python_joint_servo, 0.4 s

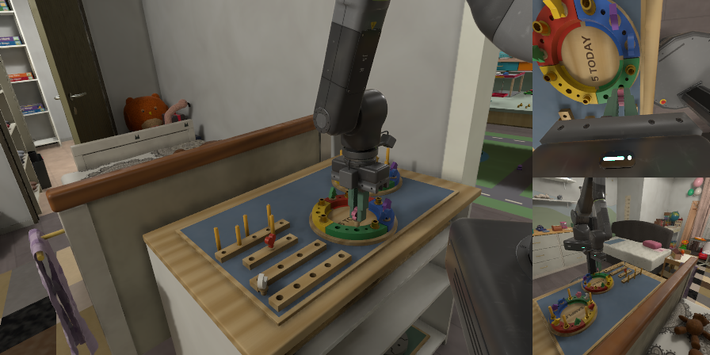R joints -50 57 106 1 18 -97, 363 261 76, 0 0 -100, -55 -84 0, 9. Torso joints 421. Base. Camera -276 232 439, 87 32 -39, 31 -95 -9
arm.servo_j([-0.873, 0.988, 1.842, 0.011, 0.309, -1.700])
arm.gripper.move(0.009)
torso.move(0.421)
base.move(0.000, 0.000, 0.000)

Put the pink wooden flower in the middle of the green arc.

arm.servo_j([-0.874, 0.996, 1.841, 0.009, 0.302, -1.696])
arm.gripper.move(0.000)
